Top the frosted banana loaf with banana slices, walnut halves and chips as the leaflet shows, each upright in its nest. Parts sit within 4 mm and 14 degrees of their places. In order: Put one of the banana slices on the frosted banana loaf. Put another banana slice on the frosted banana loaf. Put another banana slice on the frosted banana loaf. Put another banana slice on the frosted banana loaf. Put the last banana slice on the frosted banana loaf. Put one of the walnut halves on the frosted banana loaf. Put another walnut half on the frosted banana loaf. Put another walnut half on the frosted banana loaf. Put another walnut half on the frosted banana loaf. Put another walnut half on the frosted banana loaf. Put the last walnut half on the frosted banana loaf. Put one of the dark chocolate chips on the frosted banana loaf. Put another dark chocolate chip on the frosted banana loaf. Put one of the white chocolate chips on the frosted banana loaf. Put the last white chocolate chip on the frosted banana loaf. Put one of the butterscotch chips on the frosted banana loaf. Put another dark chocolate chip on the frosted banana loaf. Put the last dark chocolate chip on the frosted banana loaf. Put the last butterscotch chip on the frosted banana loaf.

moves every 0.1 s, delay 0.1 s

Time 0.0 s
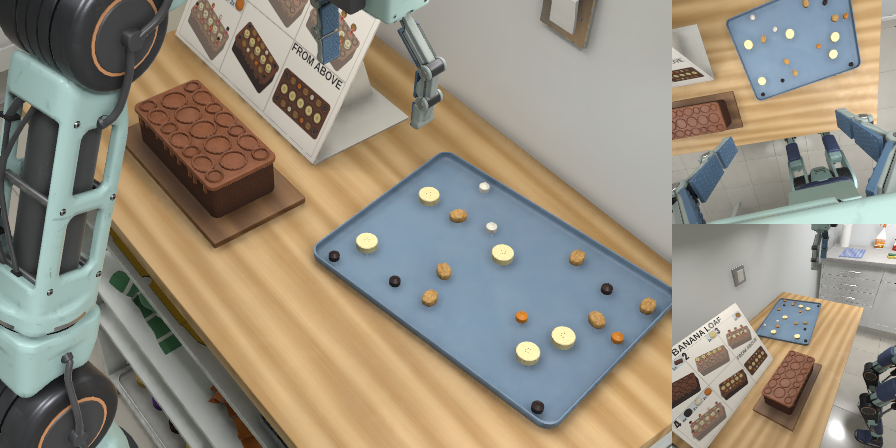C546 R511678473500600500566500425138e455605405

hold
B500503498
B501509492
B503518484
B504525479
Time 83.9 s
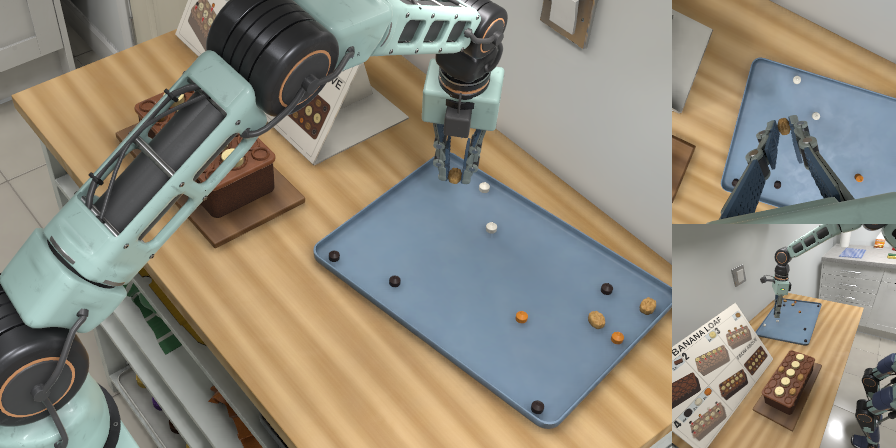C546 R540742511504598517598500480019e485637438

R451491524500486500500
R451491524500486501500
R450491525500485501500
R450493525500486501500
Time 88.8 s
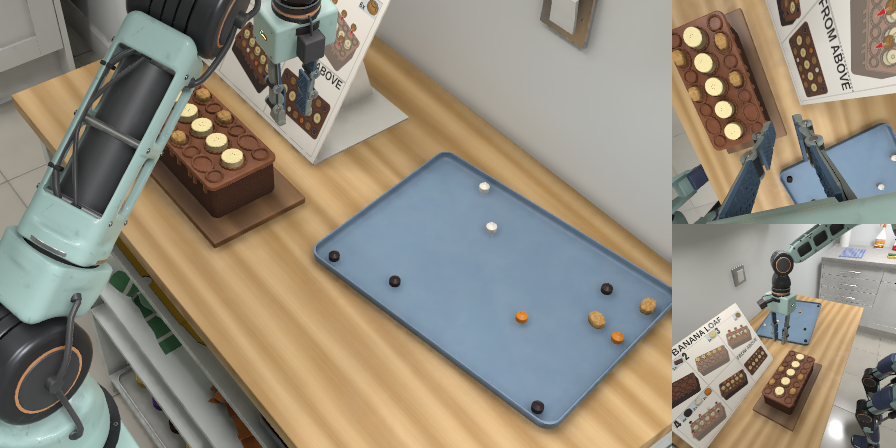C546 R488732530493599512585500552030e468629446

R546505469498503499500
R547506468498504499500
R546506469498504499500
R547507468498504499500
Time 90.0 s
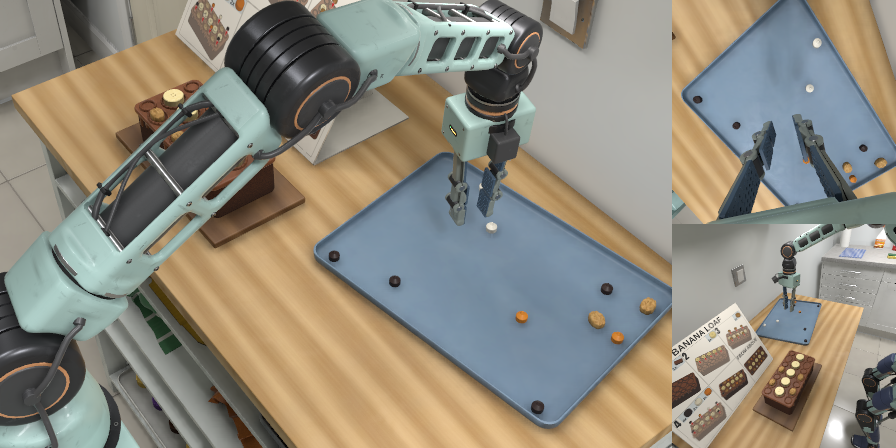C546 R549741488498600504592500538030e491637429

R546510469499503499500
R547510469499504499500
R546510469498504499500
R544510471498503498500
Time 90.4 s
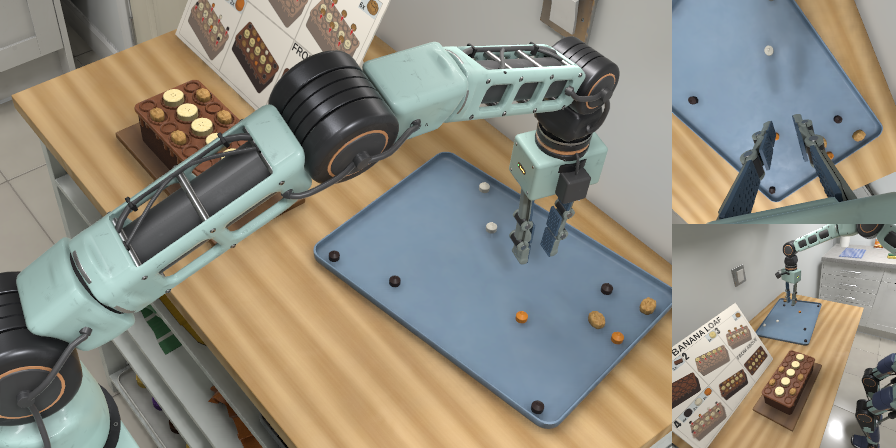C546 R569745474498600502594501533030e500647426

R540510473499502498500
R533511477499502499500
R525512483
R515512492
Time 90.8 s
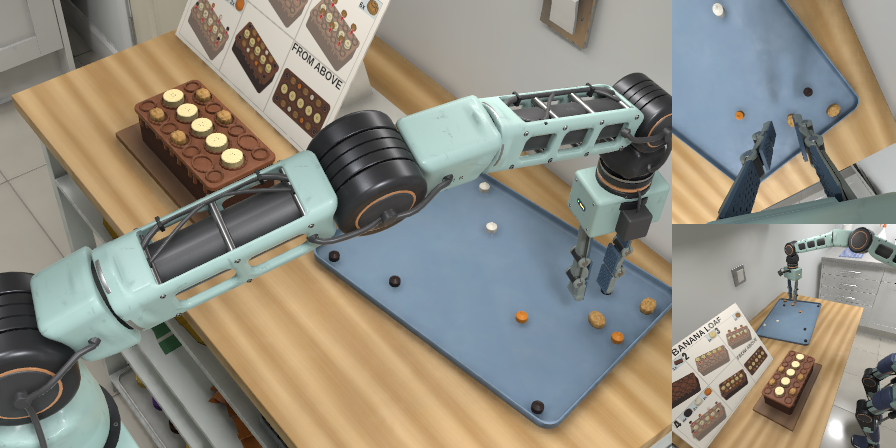C546 R585750463499600501595501530030e507663424

R507510496
R502506499499501499500
hold
hold
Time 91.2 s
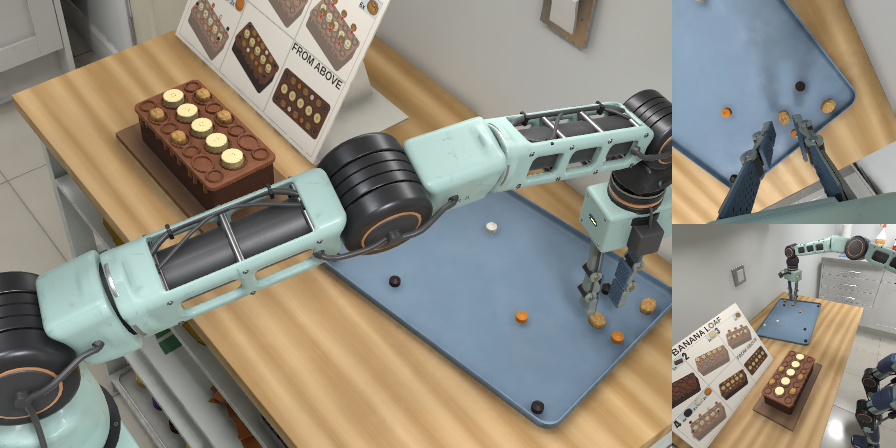C546 R587754462500600500596500529030e509670425

hold
R500504500500499500500
R500508500500497500500
R500512501501495500500
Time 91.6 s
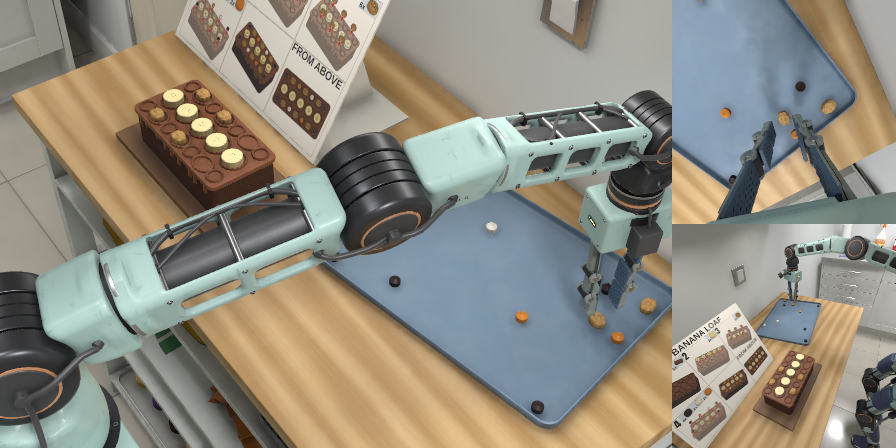C546 R587755462500600500595500530030e509670425

R500514501501495500500
R500513500500496500500
R501510500
R500507500
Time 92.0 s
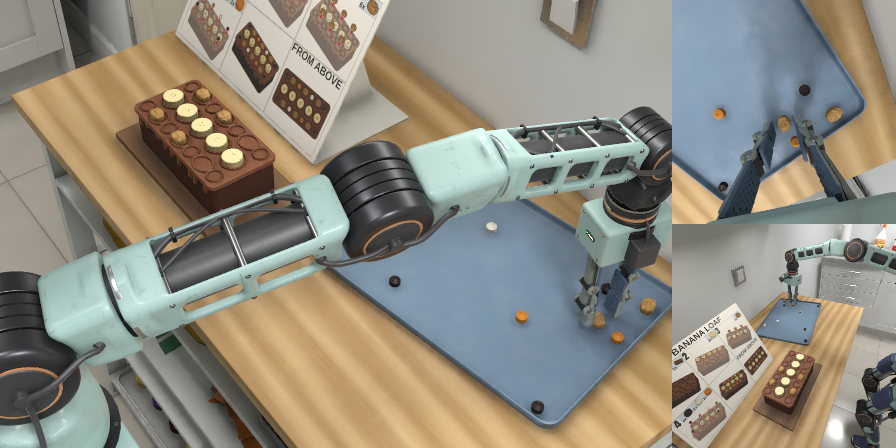C546 R587760462500600500593500536030e509673425

R500506500
R500503500
R500502500
R500501500500500500486
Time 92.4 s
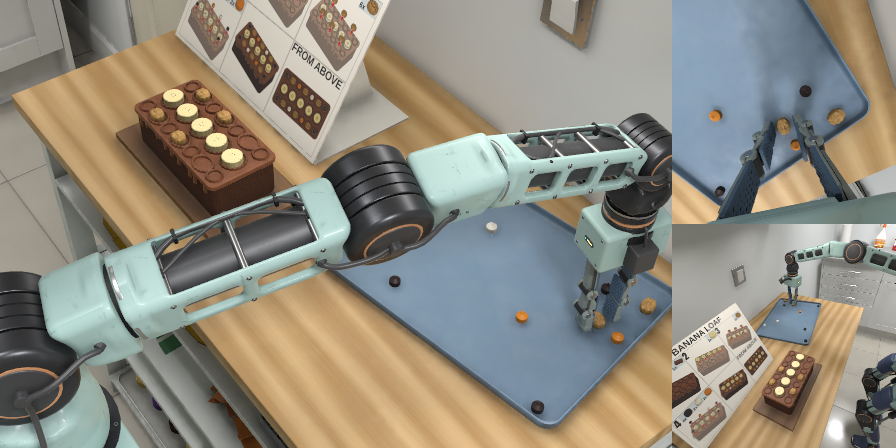C546 R587762462500600500593500536030e510674425

hold
hold
hold
hold
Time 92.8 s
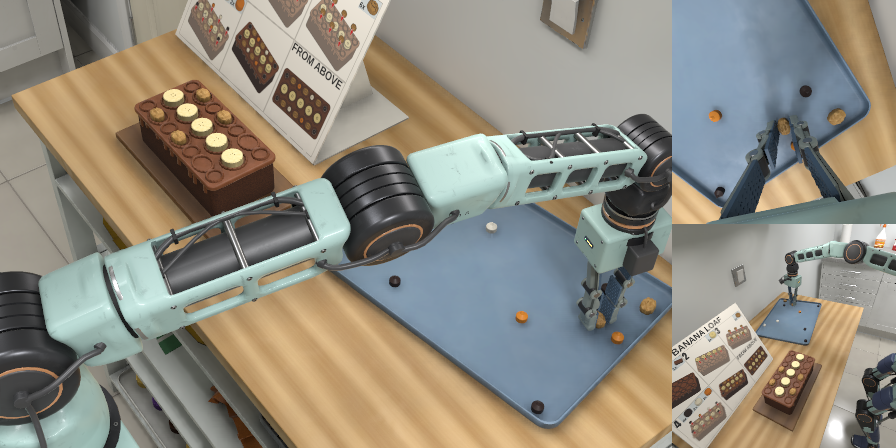C546 R588762462500600500593500536019e510674425

hold
R500496500
R499490500
R498482500
R495476502
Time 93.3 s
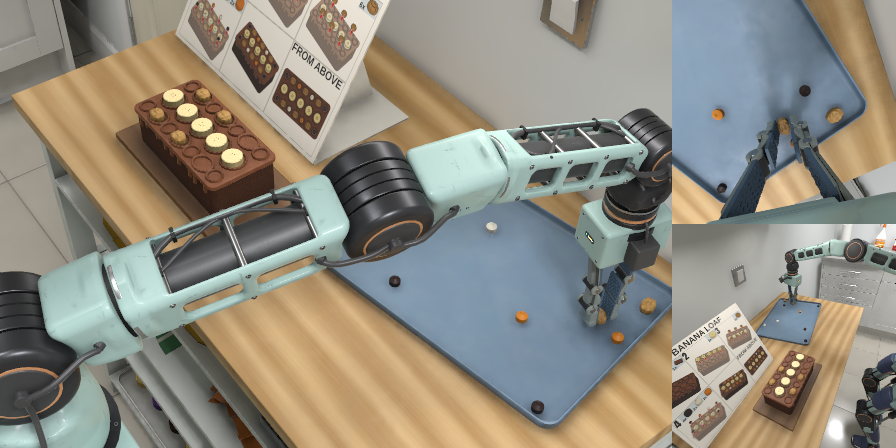C546 R587760462500600500593500536019e509673425

R483476508500499500500
R467480514500498500500
R456484518500498500500e481449495
R453487519500498500500
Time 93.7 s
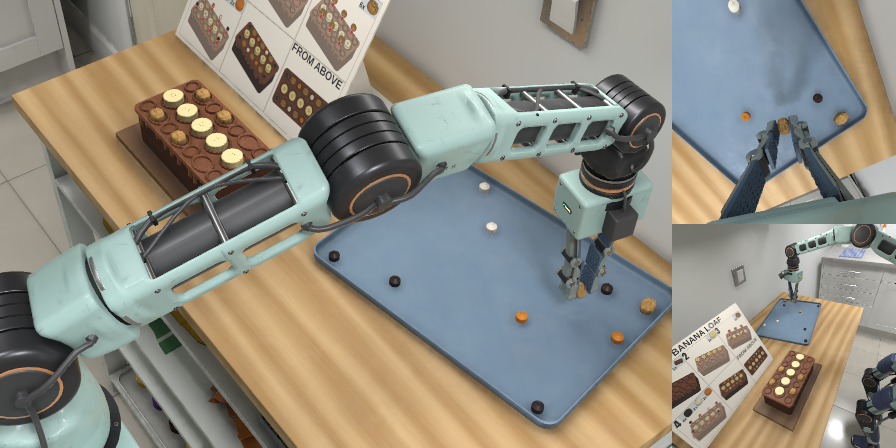C546 R577750466501600500592499538019e505658424

R451489520500497501500
R450490520500497501500
R450490521500497501500
R451490520499497501500
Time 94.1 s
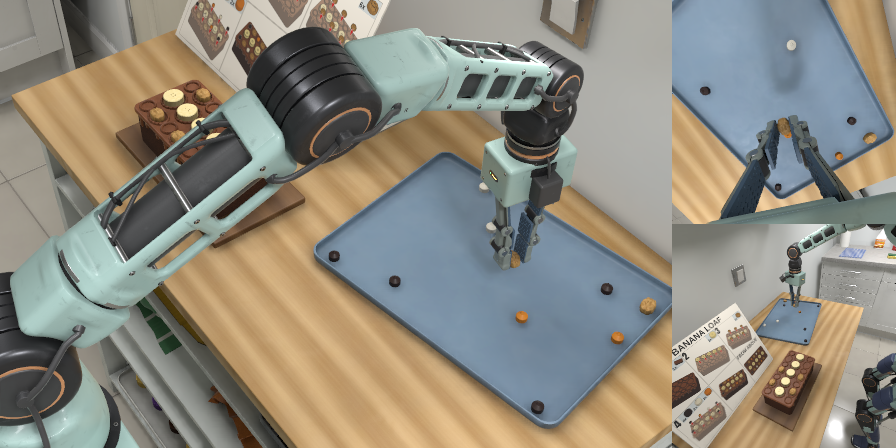C546 R556745475501600500591499542019e495640423

R450490521499497501500
R451491521500497501500
R450491521500497501500
R451491520500497501500
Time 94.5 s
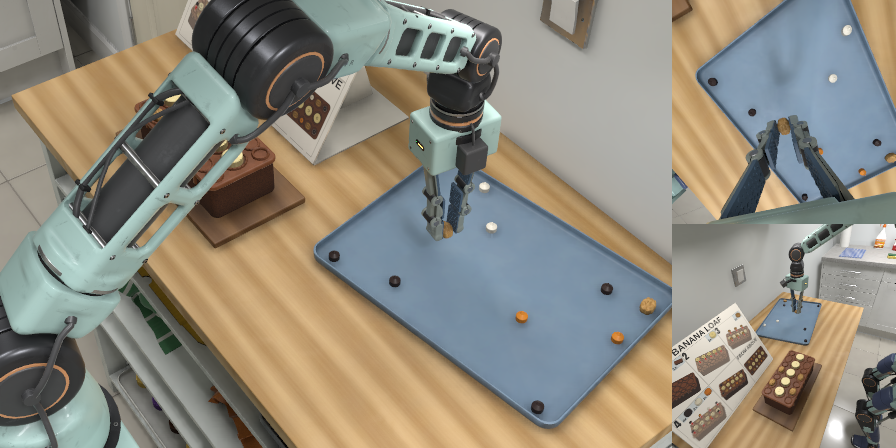C546 R534741485501600500589499546019e485629426

R450491521500497501500
R451492520500497501500
R451493520500497501500
R450493521500497501500
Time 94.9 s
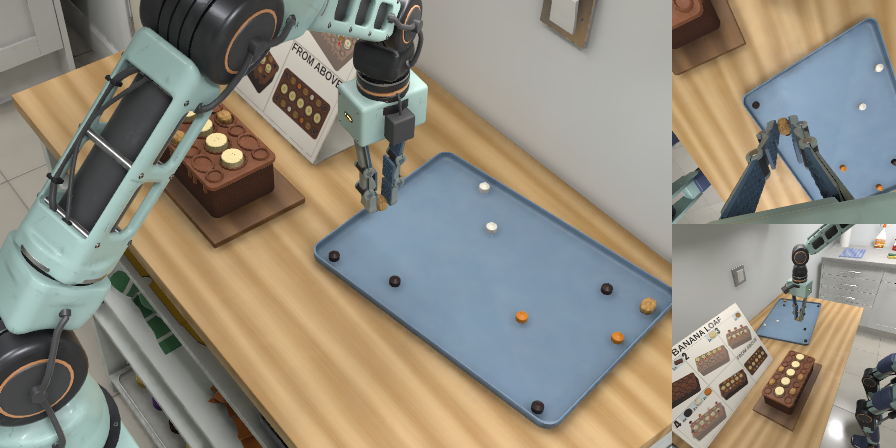C546 R513737494500600500587500550019e475622429

R450493522500497500500
R450494521500497500500
R451495521500497501500
R450495521500497501500
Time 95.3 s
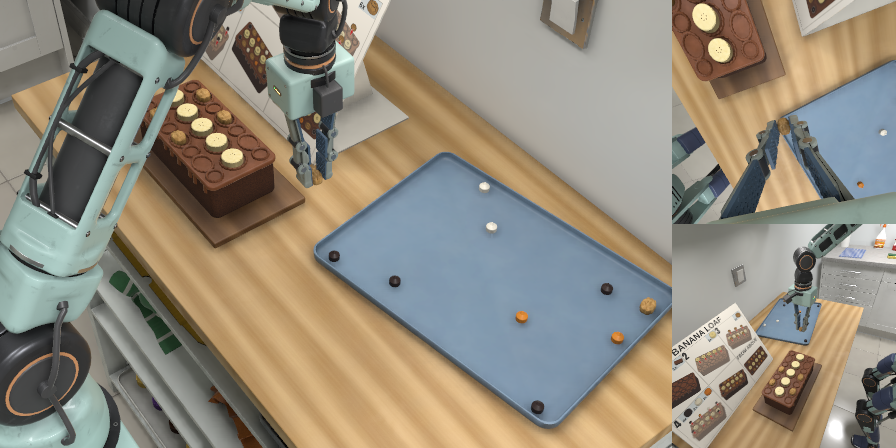C546 R491734503501600500585499553019e466618432

R451497521
R450500521500498501500
R453502519500497501500
R456503518500497500500
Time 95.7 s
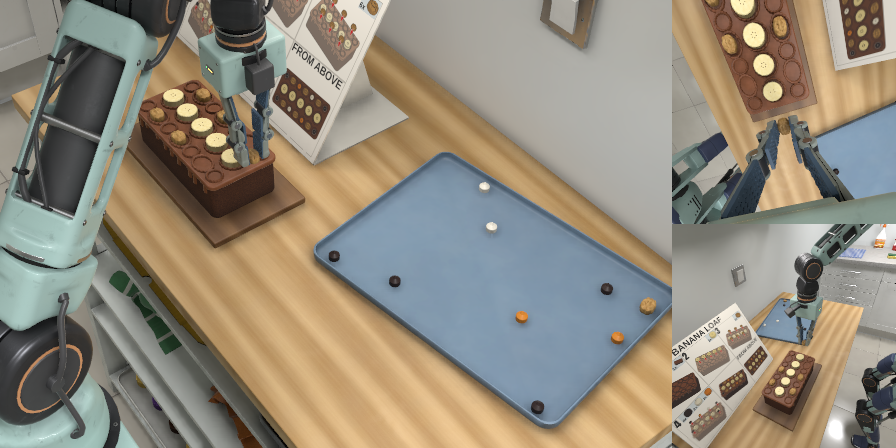C546 R469734513500600500583500556019e458617438

R465504515500498500500
R473506512
R483507507
R491506504
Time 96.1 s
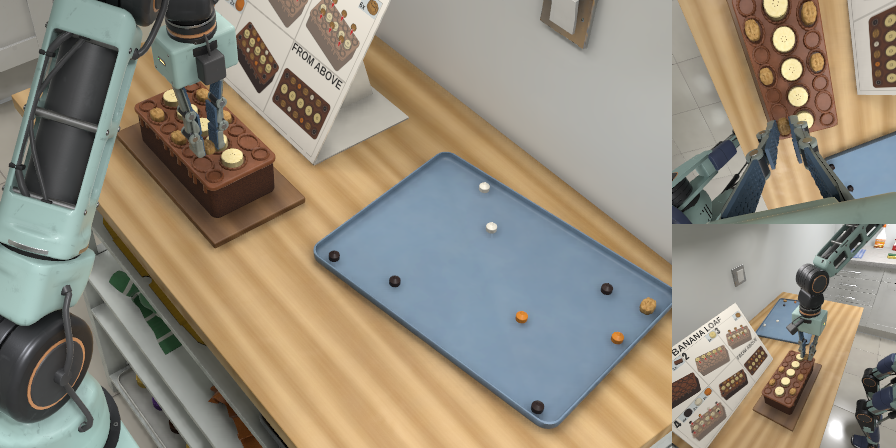C546 R455736519500600499581500559019e453619444

hold
R499501501
hold
hold
R500503500
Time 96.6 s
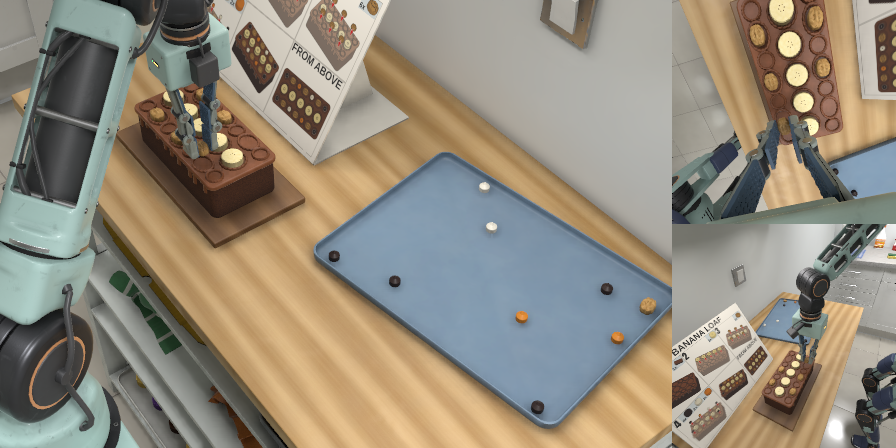C546 R453737520500600500581500558019e453620445

R500507500
R500509499
R500510499
R500509500
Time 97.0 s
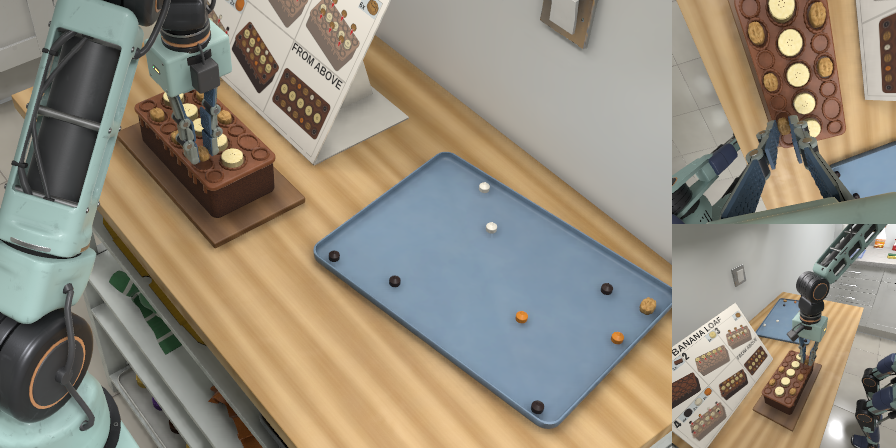C546 R453740519500600500581500558019e453621446

R500507500
R500505500
hold
R500502500
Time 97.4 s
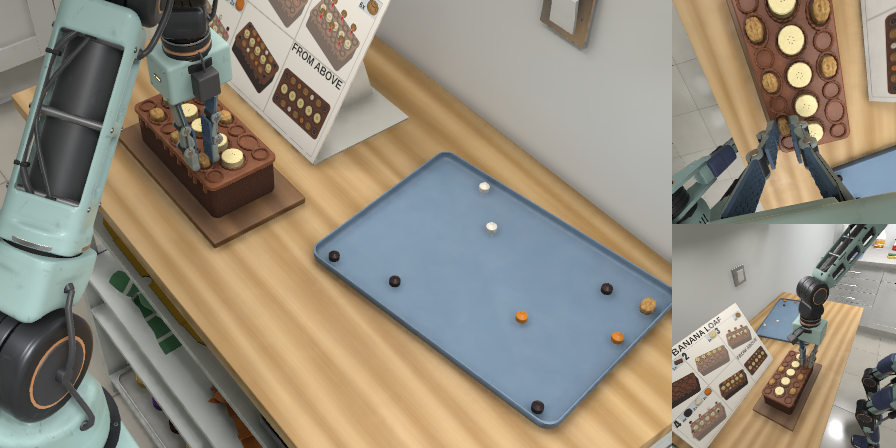C546 R453743519500600500581500559019e453622447

R500501500500500500505
hold
hold
hold
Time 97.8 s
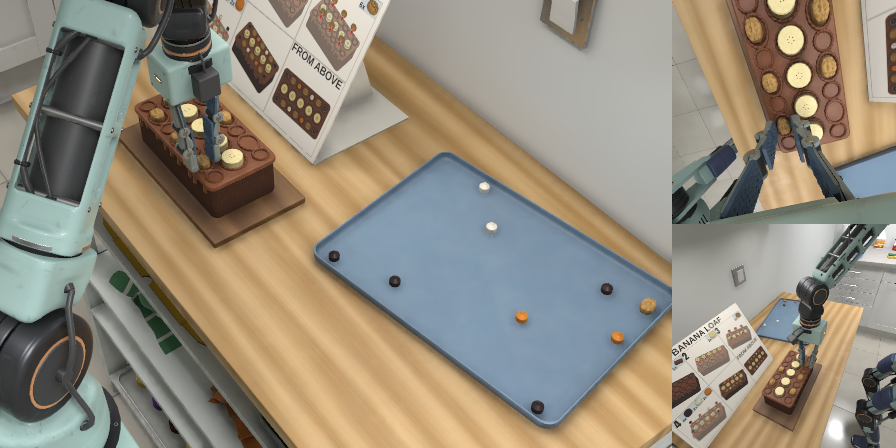C546 R453743519500600500581500559024e453622448

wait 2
R501497500
R501493500
R503484499501501500500
R509477497501503500476
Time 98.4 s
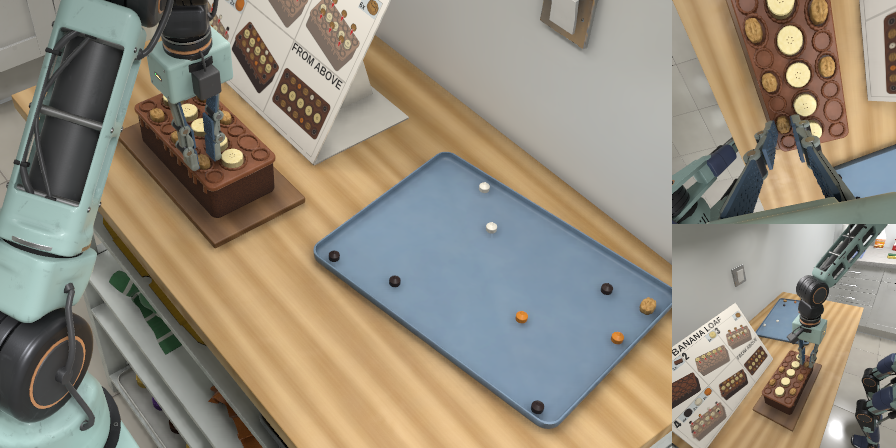C546 R453742519500600500581500558024e453622447

R525481492502507501500
R541490488502511502500
R551497485503513503500
R553498485504515502500
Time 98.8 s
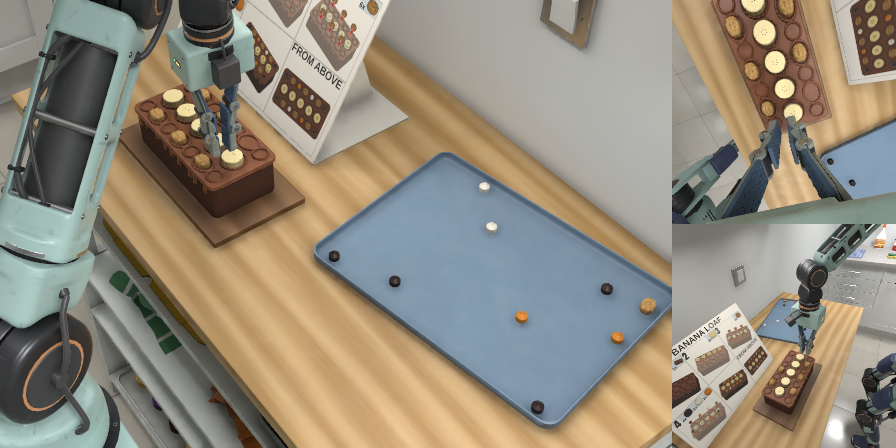C546 R464734516499600503587500550006e456618440

R555500483504517502500
R554502483504517502500
R554503484505517501500
R553504484505517500500
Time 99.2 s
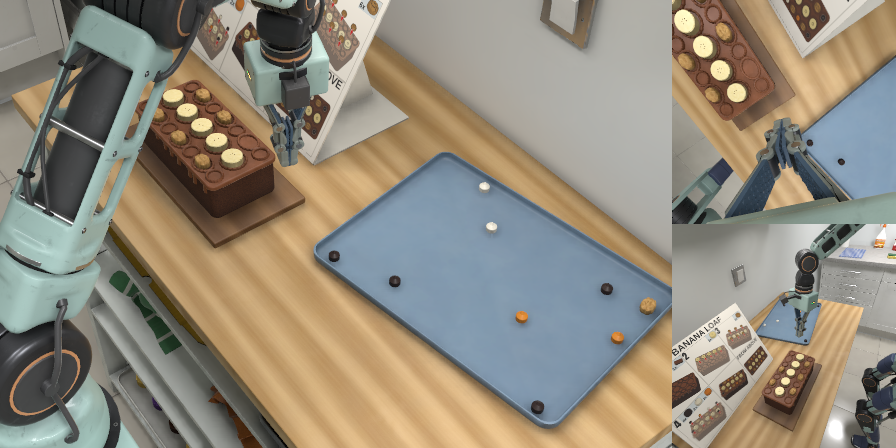C546 R487734509497599509596501527000e463617433

R553505484505518500500
R555505484506519500500
R552504484506518500500
R552505483505519499500
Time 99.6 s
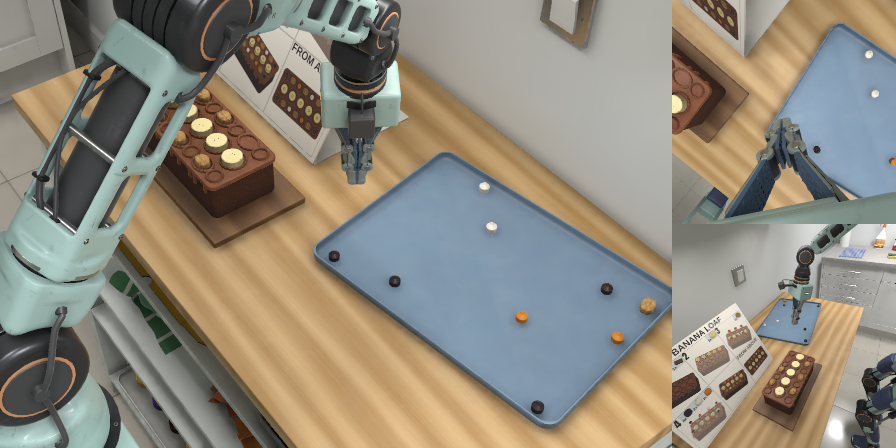C546 R511736502500598518600500500000e471619427

R553506484505519499500
R551505486505518498500
R551506484505519498500
R551506485506519497500
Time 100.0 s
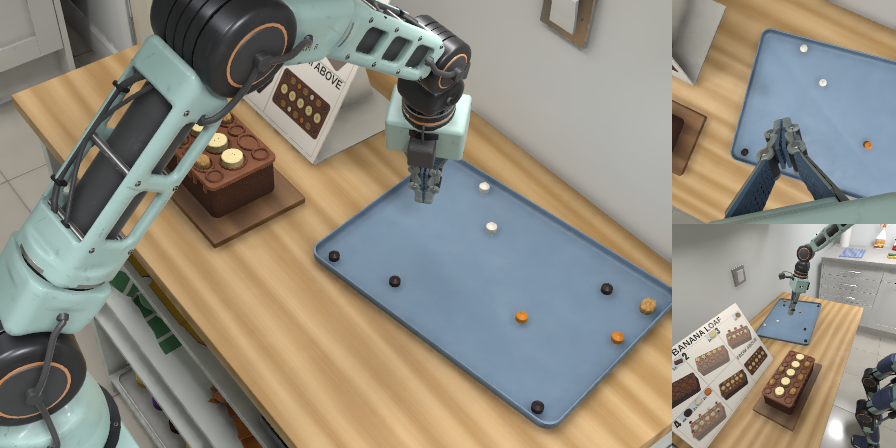C546 R534739494507597524596500473000e478622424

R551507485505518497500
R551507484505519497500
R552508485505519496500
R553508484504518496500
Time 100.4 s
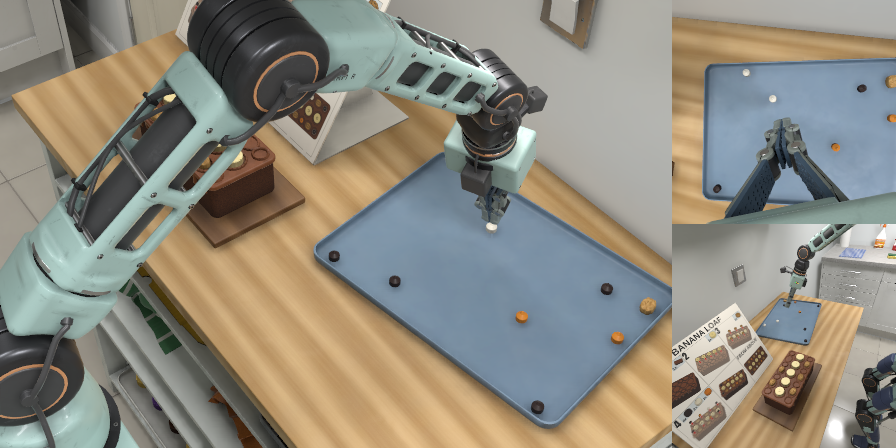C546 R556742487518594528584500446000e485627422

R553508484504518496500
R554509484504518496500
R555509485504518495500
R554509485503517495500
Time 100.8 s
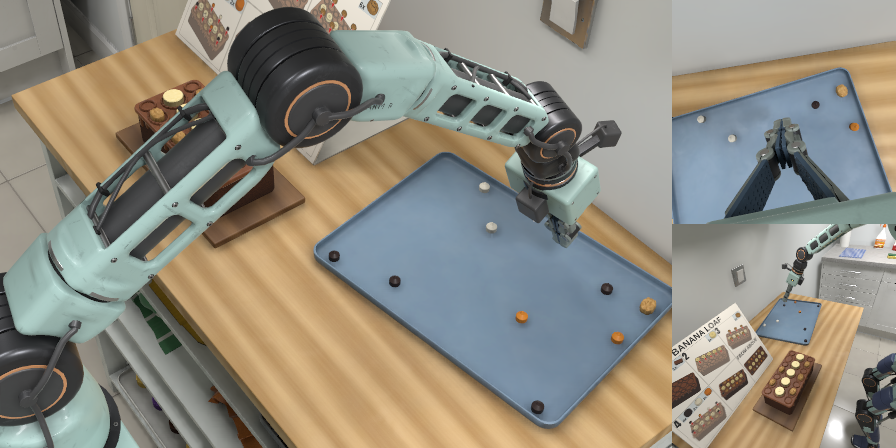C546 R579745480530591527567500426000e492636424

R551509486503516495500
R548509487502515495500
R538511490501511496500
R529512493501508497500
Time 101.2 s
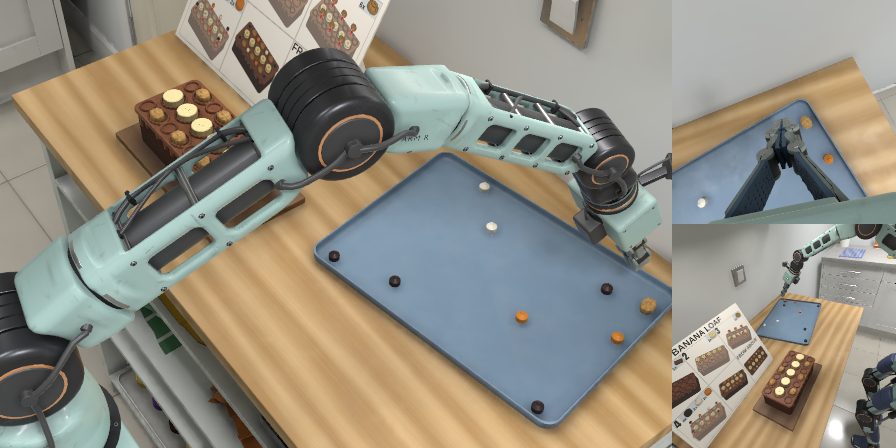C546 R602749473541588522547500412000e500649427

R517511495501506497500
R507509498
R501505501500501499500
hold
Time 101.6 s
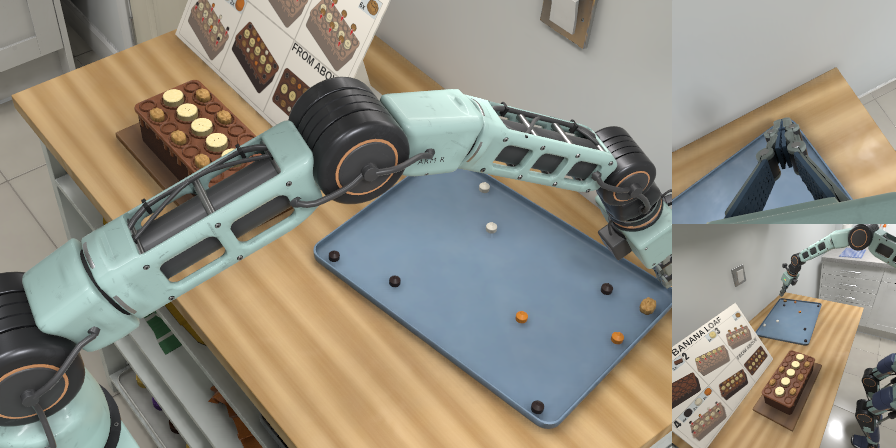C546 R610754471546587519539500408000e503657429

hold
hold
R500504500
R500508500
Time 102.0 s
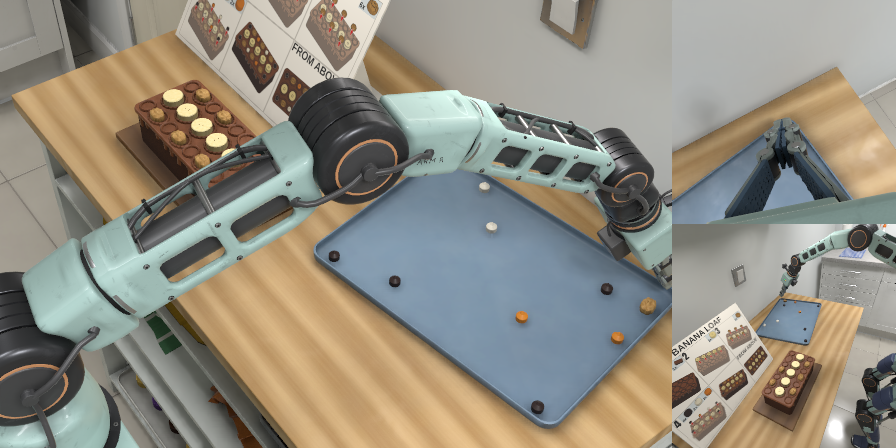C546 R610755471546587519538500408000e503657429

R499510499
R499510499
R500510499
R500509500
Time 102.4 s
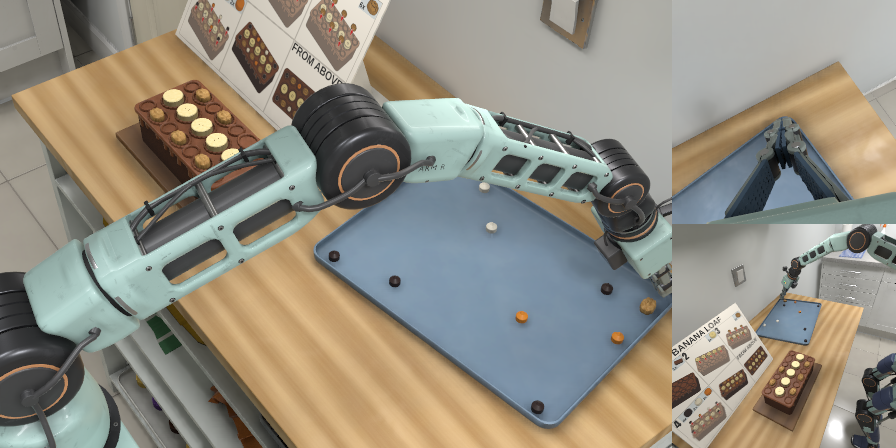C546 R610759471546587519538500408000e504659429

R500506500
R500504500
R500502500
hold
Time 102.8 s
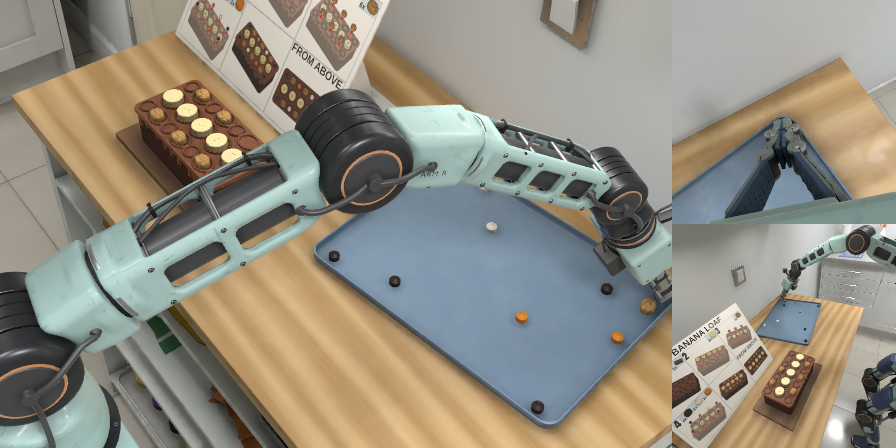C546 R610762471546587519538500408000e504661429

R498500499
R495500498
R492500497
R489500496
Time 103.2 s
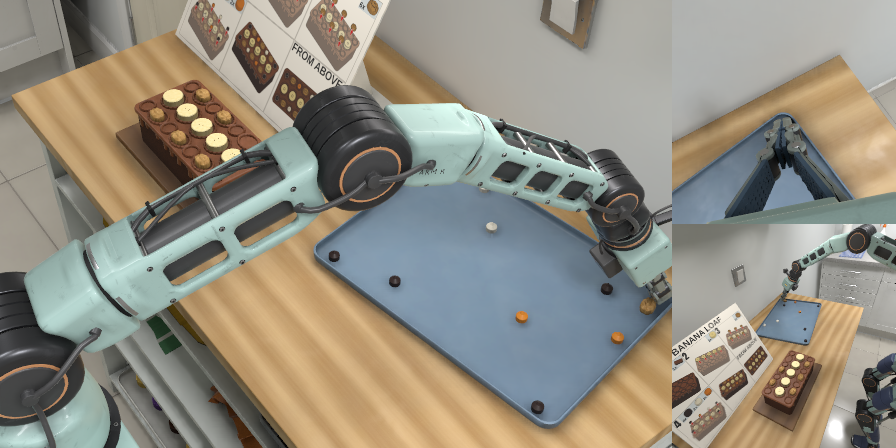C546 R608762470546587519538500408000e504660429

R487500495
R486500494
R487500494
R488500495
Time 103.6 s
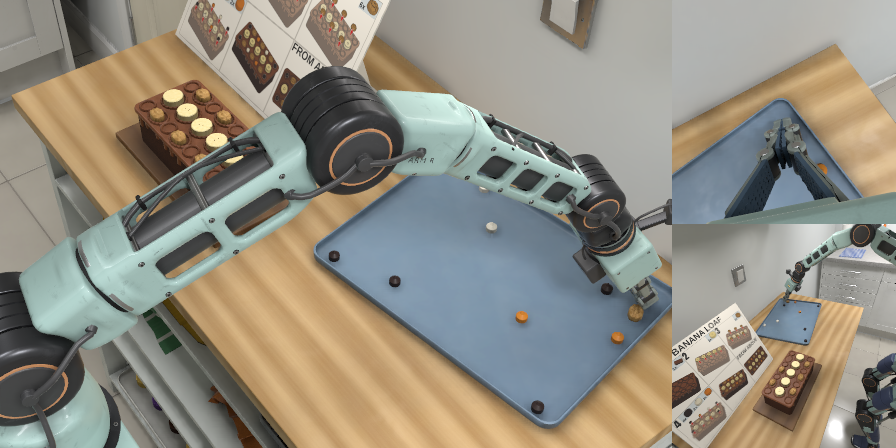C546 R603762468546586519539500408000e501653428

R490501496
R494500498
R498497499
R499493500500500500530
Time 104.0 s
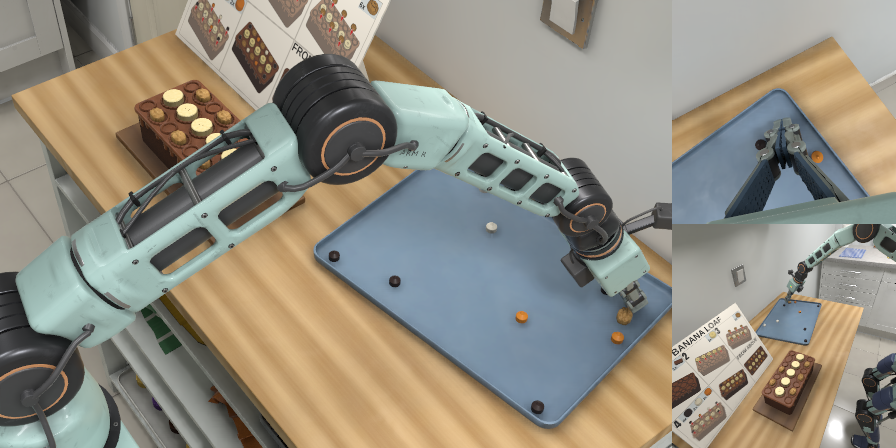C546 R599761466546587519538500408000e500649428

R500486500500500501500
R500482499499498502500
R501485499498494504500
R499492498496490507500
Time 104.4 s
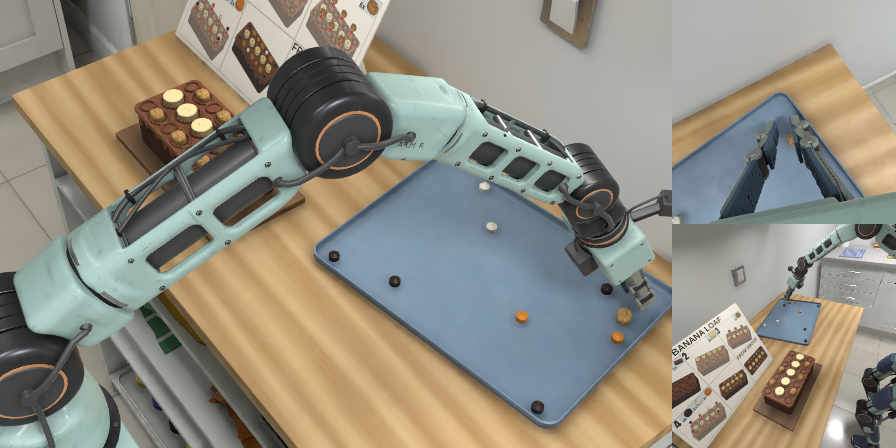C546 R599755466544588519541500409028e499647427

R499496497495488509500
R498498497495487510500
R497499497494487509500
R497500497493487509500
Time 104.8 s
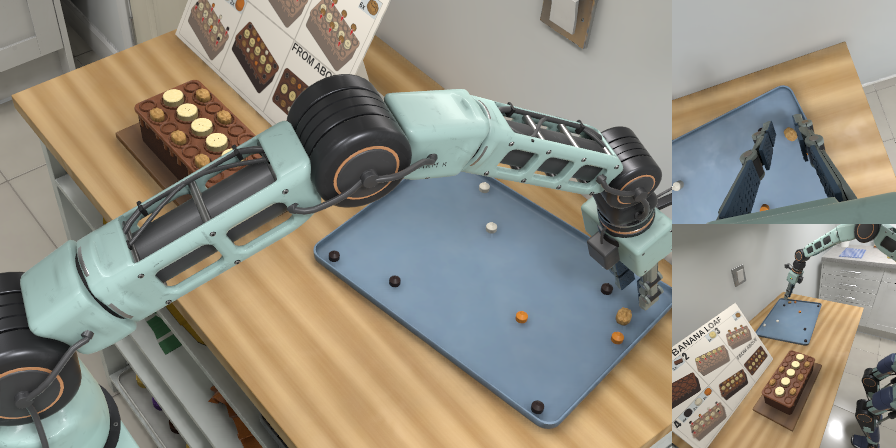C546 R598754465528594519557500418030e503651422

R497501498493487508500
R497502497494489507500
R497502498495491506500
R498501498496493504500
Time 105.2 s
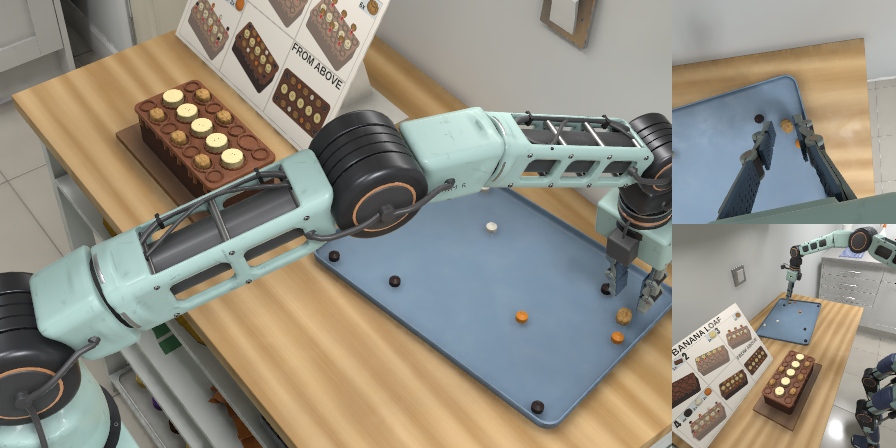C546 R597754464514598514571500429030e507662423

R498501499497495503500
R498500500498497502500
R499501500
hold
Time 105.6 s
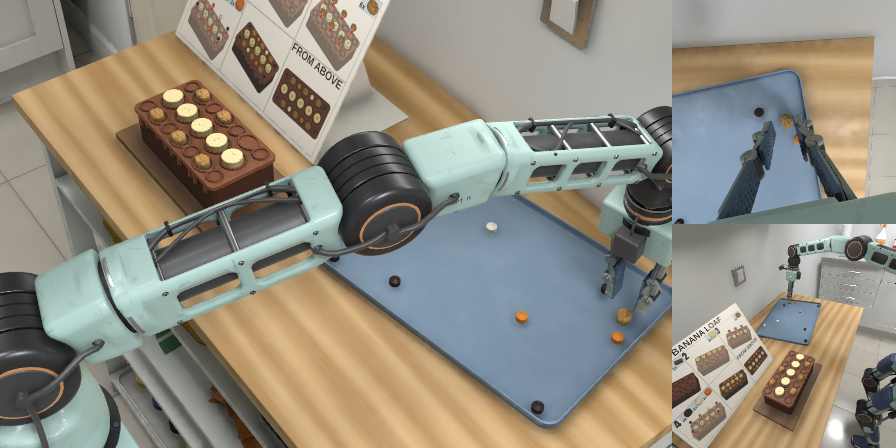C546 R596754463509599511575500434030e509670424

hold
hold
R501501500500496500500
R501502500501493499500
R501503500501490499500
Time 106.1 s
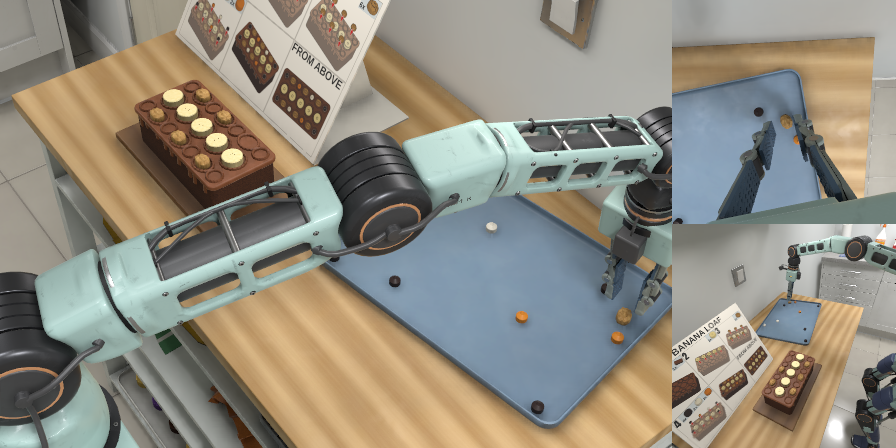C546 R596754463509599511577500436030e509670424

R501502500501487499500
R502503500502488499500
R501505500502492499500
R501508499501496499500
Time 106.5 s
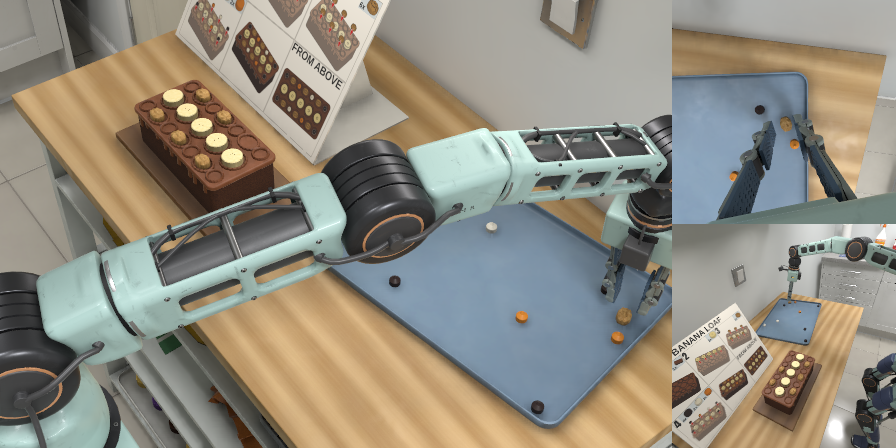C546 R597755463508599514586500449030e510671423

R500511500500498500500
R500512500
R500510501
R500506501
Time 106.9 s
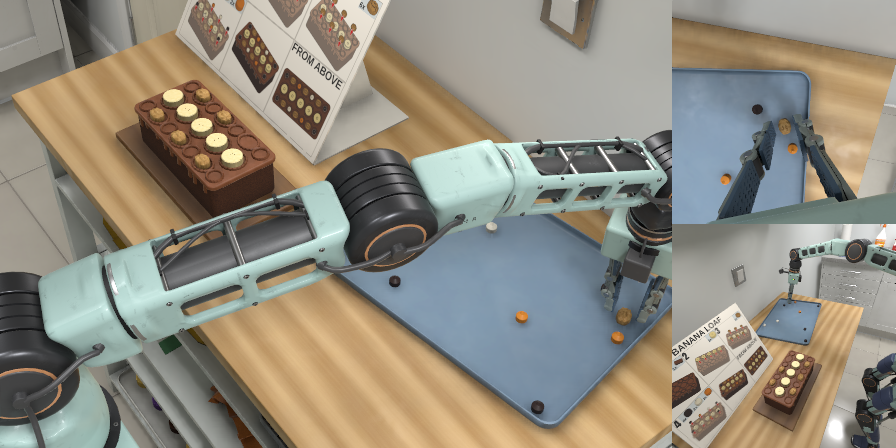C546 R597760463508598515588500453030e511673422

R500505500
hold
R500501500
R500500500
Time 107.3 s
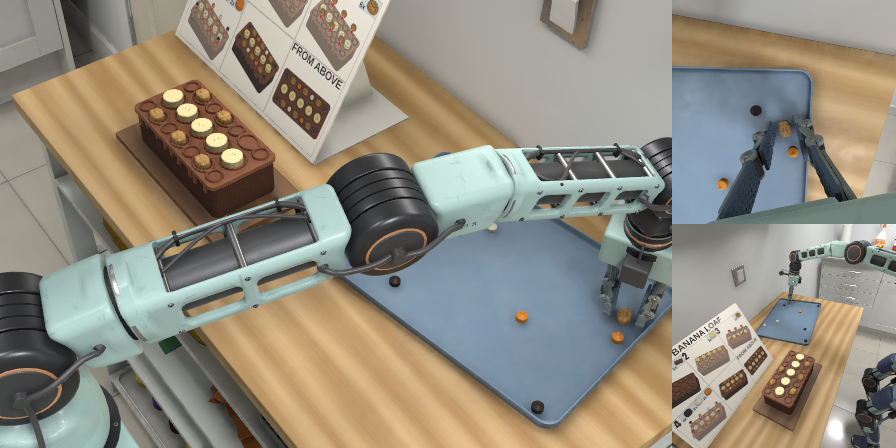C546 R597762463508598515588500453030e511675422

R500500500500500500486
hold
hold
hold
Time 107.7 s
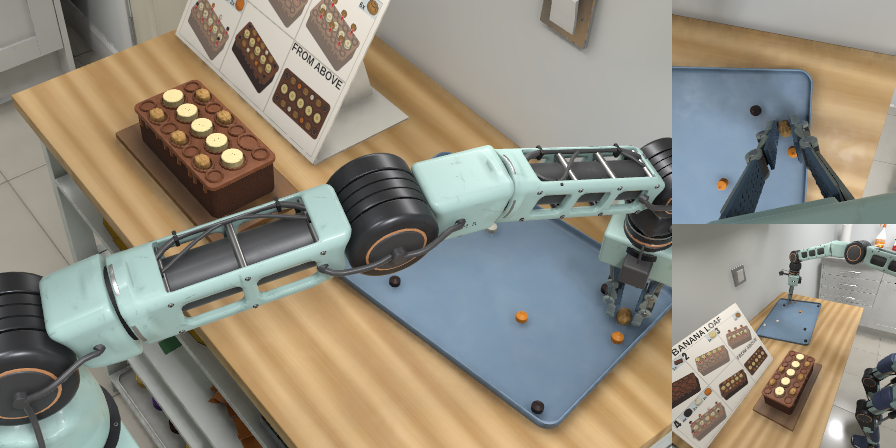C546 R597762463508598515588500453019e511675422

hold
hold
R500497500
R500491500
R499482501
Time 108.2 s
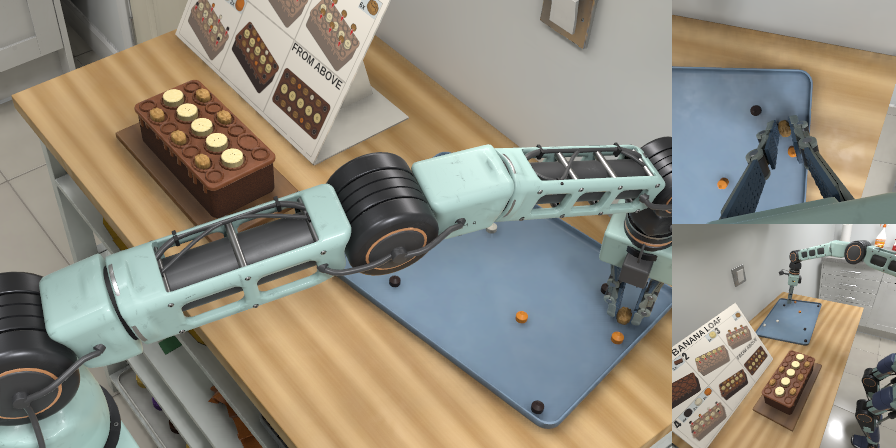C546 R597761463508598515588500453019e511674422

R495476503500499500500
R482477509500496500500
R469480516500493500500
R459484520500491500500
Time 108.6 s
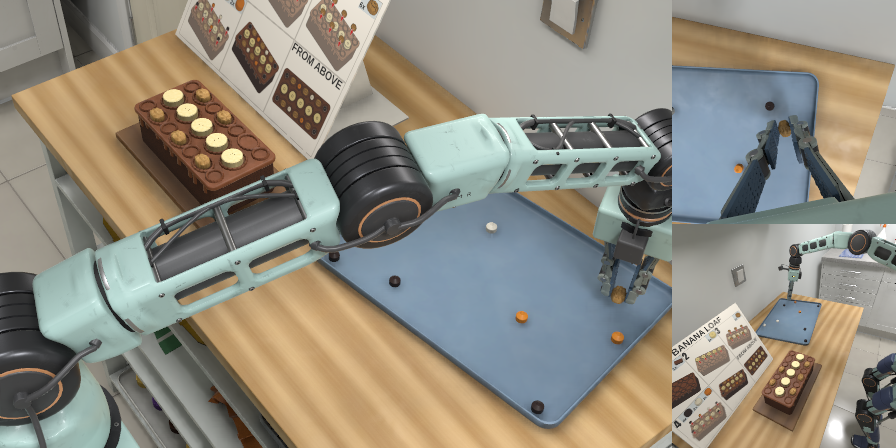C546 R592752466508598516590500457019e508664422

R454487523499490500500
R452489524499489501500
R453490524500488501500
R452490524500488501500
